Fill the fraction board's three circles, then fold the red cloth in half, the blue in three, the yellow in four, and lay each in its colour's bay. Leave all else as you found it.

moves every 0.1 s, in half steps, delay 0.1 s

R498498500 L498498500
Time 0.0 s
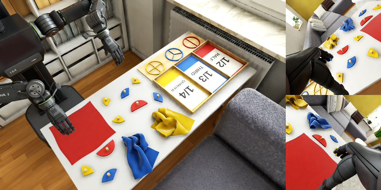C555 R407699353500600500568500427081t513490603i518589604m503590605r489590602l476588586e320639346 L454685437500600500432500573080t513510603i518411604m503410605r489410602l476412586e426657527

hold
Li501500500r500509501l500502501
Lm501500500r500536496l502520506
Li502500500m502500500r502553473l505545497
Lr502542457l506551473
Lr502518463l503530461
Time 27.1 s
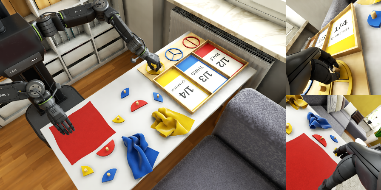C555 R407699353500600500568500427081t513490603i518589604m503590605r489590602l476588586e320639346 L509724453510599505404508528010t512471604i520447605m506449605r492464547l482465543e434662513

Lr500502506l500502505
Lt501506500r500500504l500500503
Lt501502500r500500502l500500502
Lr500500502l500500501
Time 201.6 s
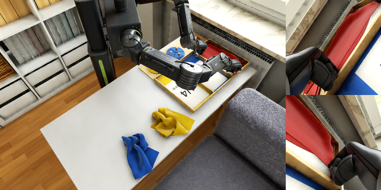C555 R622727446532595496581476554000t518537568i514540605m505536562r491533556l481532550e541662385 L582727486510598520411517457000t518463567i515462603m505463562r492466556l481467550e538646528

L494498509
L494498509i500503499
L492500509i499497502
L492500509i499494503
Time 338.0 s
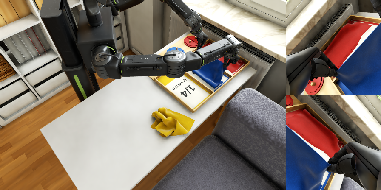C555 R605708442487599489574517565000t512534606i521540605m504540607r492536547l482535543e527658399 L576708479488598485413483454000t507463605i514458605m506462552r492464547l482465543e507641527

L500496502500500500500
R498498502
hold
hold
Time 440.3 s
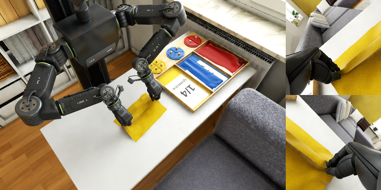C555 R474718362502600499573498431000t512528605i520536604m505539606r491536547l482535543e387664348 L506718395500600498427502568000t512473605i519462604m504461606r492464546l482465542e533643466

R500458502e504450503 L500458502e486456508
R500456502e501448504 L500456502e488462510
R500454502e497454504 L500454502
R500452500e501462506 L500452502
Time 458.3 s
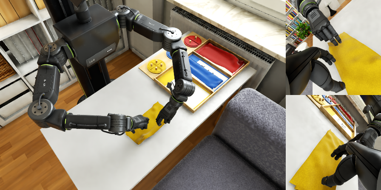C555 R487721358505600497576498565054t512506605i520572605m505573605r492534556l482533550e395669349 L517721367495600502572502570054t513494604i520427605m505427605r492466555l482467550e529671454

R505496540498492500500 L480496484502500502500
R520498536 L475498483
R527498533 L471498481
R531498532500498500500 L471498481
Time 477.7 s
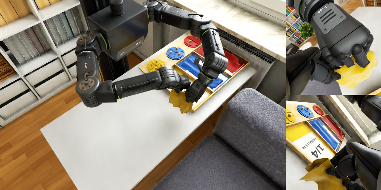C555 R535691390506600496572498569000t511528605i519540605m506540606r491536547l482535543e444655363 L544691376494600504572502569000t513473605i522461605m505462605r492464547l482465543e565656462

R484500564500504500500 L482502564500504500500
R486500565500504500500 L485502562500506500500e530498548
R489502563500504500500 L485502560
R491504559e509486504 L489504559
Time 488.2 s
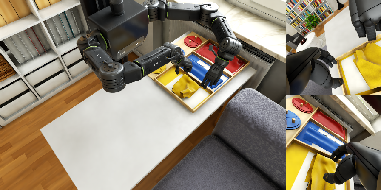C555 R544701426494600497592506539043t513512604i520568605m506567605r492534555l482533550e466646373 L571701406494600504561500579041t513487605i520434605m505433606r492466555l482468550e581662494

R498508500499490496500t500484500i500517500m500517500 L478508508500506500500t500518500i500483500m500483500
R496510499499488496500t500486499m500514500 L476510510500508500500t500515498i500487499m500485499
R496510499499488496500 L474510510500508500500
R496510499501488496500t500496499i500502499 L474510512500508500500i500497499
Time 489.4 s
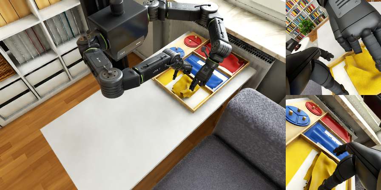C555 R543706426501600496583502556081t513490603i520589604m506590605r492534555l482533550e464652371 L561706410495600505569500572080t513511603i520411604m505411605r492466555l482468550e581664497

R496510499499488496500 L474510512498508502500
R496510499501488496500 L474510512
R496510499501486496500 L474510510498508500500
R496510499499486496500 L474512508500508500500
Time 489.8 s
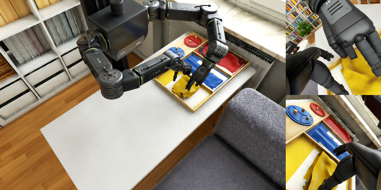C555 R543708426503600496579500561081t513490603i520589604m506590605r492534555l482533550e464653370 L558708411494600504572502570080t513511603i520411604m505411605r492466555l482468550e581665498

R496514499499488496500 L478514508
R498518500 L481518507500506500500
R498524500500494498500 L487524506
R498528500 L491530505
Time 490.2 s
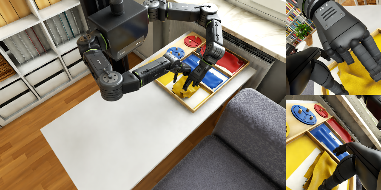C555 R543710425505600496575499566081t513490603i520589604m506590605r492534555l482533550e463656370 L555710412494600504574501567080t513511603i520411604m505411605r492466555l482468550e581666498

R498532502 L495534503
R498534502 L498534502
R500534502 L500532502
R502532502 L501532504
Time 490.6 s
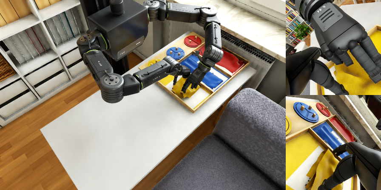C555 R543715425505600496574499567081t513490603i520589604m506590605r492534555l482533550e464659370 L554715413494600504574502567080t513511603i520411604m505411605r492466555l482468550e581669498

R501528504 L501528504
R503524507 L503524505e500506502
R503522507 L503520505
R503520507 L505520507
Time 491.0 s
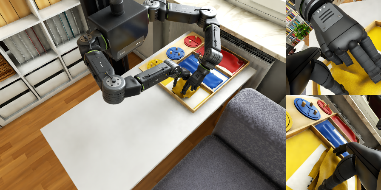C555 R544720426505600496574499567081t513490603i520589604m506590605r492534555l482533550e465662370 L555720413494600504574502567080t513511603i520411604m505411605r492466555l482468550e581671499

R503518507 L505518507
R505518507e511506506 L505518507
R503516505 L503516507
R503516505 L503516505
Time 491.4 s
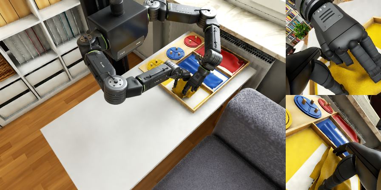C555 R545723427505600496574499567081t513490603i520589604m506590605r492534555l482533550e466663371 L555723414494600504575502567080t513511603i520411604m505411605r492466555l482468550e581672499

R501514504 L501514504
R501514504 L502514502
R500512502
R500508502 L500508502
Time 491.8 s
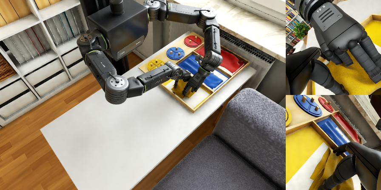C555 R545725427505600496575498567081t513489603i520589604m506590605r492534555l482533550e467664371 L556725415494600504575502567080t513511603i520411604m505411605r492466555l482468550e581673500

hold
hold
Rm499500500
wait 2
R498502502
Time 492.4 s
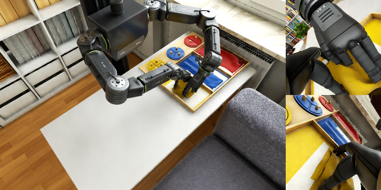C555 R545726427505600496574499567081t513489603i520589604m505589605r492534555l482533550e467665372 L556726415494600504574502567080t513510603i520411604m505411605r492466555l482468550e581673500

R498504500 L498502502
R498506500
R498506500 L498504502
R500506500m501501500
Li499500500m500500501
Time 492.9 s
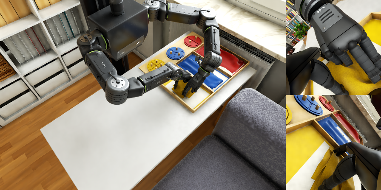C555 R545726427505600496574499567081t513489603i520589604m505589605r492534555l482533550e467665372 L556726415494600504574502567080t513510603i520411604m505410605r492466555l482468550e581674500

L500502500
R498504500 L500504500
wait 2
Lm501500500
Ri500498500
Ri499497501 L498504500
R498506500t500501500i499496501
Ri499495501
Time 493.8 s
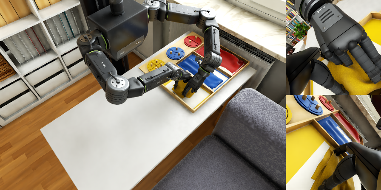C555 R546727427505600496575499567081t513489603i520588604m505589605r492534555l482533550e468665372 L556726415494600504574502567080t513511603i520411604m506410605r492466555l482468550e581674500

R498504500i500495501 Lt499500500i500501500
Rt500502501i500494502
Ri500494502
Ri500493502
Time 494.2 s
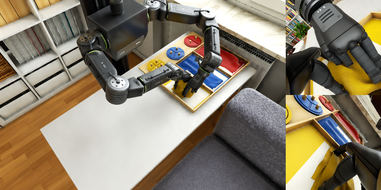C555 R546727427506600496575498567081t513489603i519585605m505589605r492534555l482533550e468665372 L556726415494600504574502567080t513511603i520411604m506410605r492466555l482468550e581674500

Ri500493502
Rm500502499 Lm499500500
Rt500502501i500493501
Ri500494501
hold
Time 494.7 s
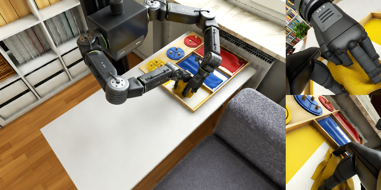C555 R546726428506600496575498567081t513489603i519583606m505589605r492534555l482533550e467665372 L556726415494600504574502567080t513511603i520411604m505411605r492466555l482468550e581674500

hold
R498502500t500503501 L500500502
R498498500m500502500 L500496502t499499500i500502500
R498490500 L500488502i500503500m500499500
R498482502i500496501 L498480500i500503501
R498472502m500502500 L498470500t499500500i500503502
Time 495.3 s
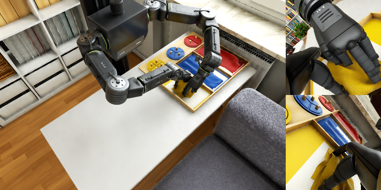C555 R546726427505600496575498567081t513490603i519581606m505590605r492534555l482533550e467665372 L556726415494600504574502567080t512510603i520413604m505410605r492466555l482468550e581674500

R498466502t500501500i501505499m500501500 L498464500t500501500i500500501
R498462502t500499500i501509498m500499501 L498462502i500497499m500501500
R498462502t500498499i501509497m500498500 L498462500t501500500i500497499
R498462502 L498462500
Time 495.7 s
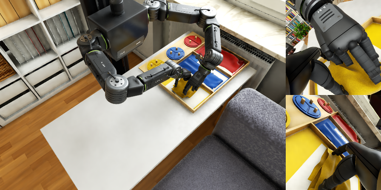C555 R546722427505600496575499567081t513492604i520584606m505591605r492534555l482533550e467663371 L556722415494600504574502567080t512511603i520413605m505410605r492466555l482468550e581672500

R496462499500502500500i500502499 L500462498
R494460497500506502500t500499500 L507462495500496500500
R491460496500510502500 L514462490502494500500
R487460496501516504500 L523460484502490500500
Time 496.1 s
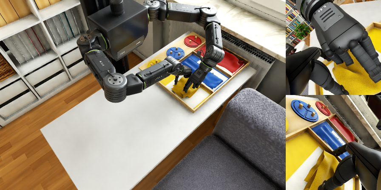C555 R545716427505600496575499566081t513490603i520586605m505589605r492534555l482533550e466660371 L557716415494600504574502567080t513511603i520411604m505411605r492466555l482468550e581670500

R483460493501520506500 L530458479502488498500
R481460493501524508500e486460498 L534460478500486498500
R481460493501524508500 L539460476500486498500e499476484
R481460493501524508500 L539460476500486498500
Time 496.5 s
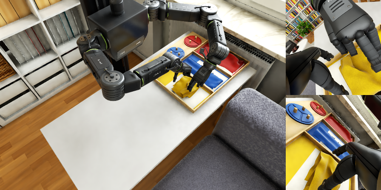C555 R543710426502600496581501559081t513489603i520586605m505589605r492534555l482533550e464655371 L561710412494600505570501571080t513511603i520411604m505411605r492466555l482468550e581667499

R481460493501524508500 L539460476500486498500
R481460493501524508500 L537460476500486498500
R481462493501524508500 L536460478500486498500
R485468495501520506500 L530468481500488498500
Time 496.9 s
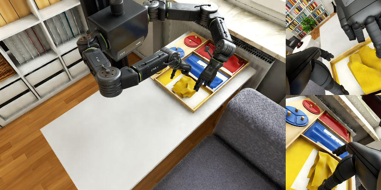C555 R541705425498600496587504549081t513489603i520586605m505589605r492534555l482533550e462650371 L566705409494600505566500575080t513511603i520411604m505411605r492466555l482468550e581664496

R487476496499514506500 L521474485
R490484498499508504500 L512484492500494500500
hold
R498496500500502500500
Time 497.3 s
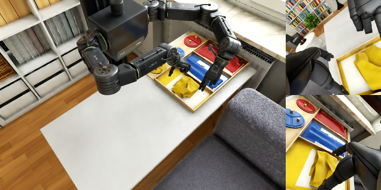C555 R539700424494600497591507540081t513489603i520586605m505589605r492534555l482533550e461646371 L571700406494600505561500579080t513511603i520411604m505411605r492466555l482468550e580662494

R498498500 L500498500
hold
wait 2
R492494499500500498500 L497494504500498498500
R485488493503498496500 L499488508498494498500
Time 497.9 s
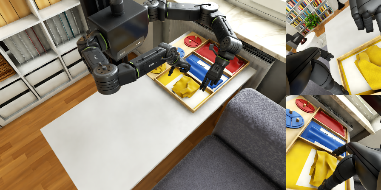C555 R538700424494600497592507539081t513489603i520586605m505589605r492534555l482533550e461646371 L572700405494600504560500580080t513511603i520411604m505411605r492466555l482468550e580662494

R474478487503496494500 L499474516498486498500
R461470479506494491500 L500464522496480499500
R452462475506494489500e430498473 L499454528496474499500
R446458472506492487500e420502471 L501448531494472499500
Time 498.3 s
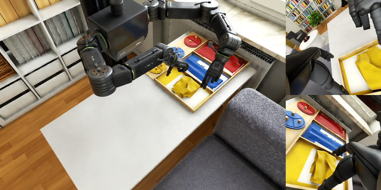C555 R535697422497600499591503541081t513489603i520586605m505589605r492534555l482533550e456646369 L572696408495600503554500584080t513511603i520411604m505411605r492466555l482468550e581660497

R444454470507492485500e415502475 L500446533494470499500
R442454469509490485500e409508476 L500444535494470497500
R443454467509490485500 L500444535494470497500
R442454469509490485500 L500444535494470497500
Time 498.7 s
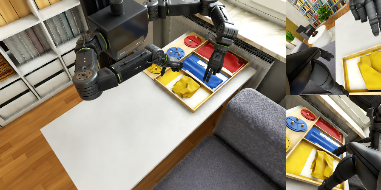C555 R527690418505600503589494545081t513489603i520586605m505589605r492534555l482533550e444646365 L572688412496600499541502591080t513511603i520411604m505411605r492466555l482468550e582657505

R441456469508492487500 L500444533494468499500
R441454469508492487500 L502444533494468499500
R441454467508492487500 L502444533494468499500
R443454467509490485500 L500446535494470499500
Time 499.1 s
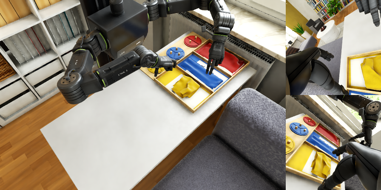C555 R519684414512599507587487548081t513489603i520586605m505589605r492534555l482533550e430648363 L573681416497600496527505596080t513511603i520411604m505411605r492466555l482468550e581653513

R444456470509490485500 L500446535494470499500
R448460472506492487500 L501450531496472497500
R457466478506494489500 L501458527496478497500
R469474482 L501468518498484498500e495484519
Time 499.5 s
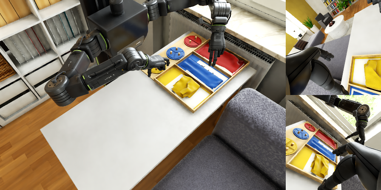C555 R510676408520597512583477551081t513489603i520586605m505589605r492534555l482533550e417652363 L573672422499600492509508599080t513511603i520411604m505411605r492466555l482468550e580650519

R481484491503496496500 L500482512498490500500
R491492494 L499490506
hold
hold
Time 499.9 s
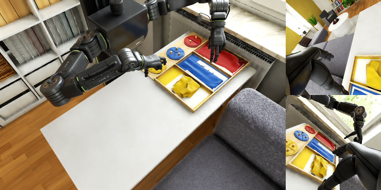C555 R508674407522597514581474553081t513489603i520586605m505589605r492534555l482533550e412653364 L574669424500600491504509600080t513511603i520411604m505411605r492466555l482468550e580649522

hold
hold
hold
hold
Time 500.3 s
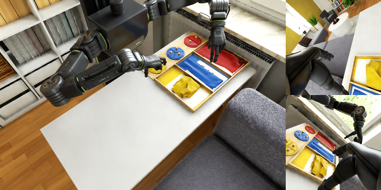C555 R508674407522597514581474553081t513489603i520586605m505589605r492534555l482533550e412653364 L574669424500600491504509600080t513511603i520411604m505411605r492466555l482468550e580648522

hold
hold
hold
hold
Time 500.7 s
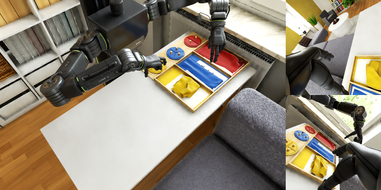C555 R508674407522597514581474553081t513489603i520586605m505589605r492534555l482533550e412653364 L574669424500600491504509600080t513511603i520411604m505411605r492466555l482468550e580648522

done
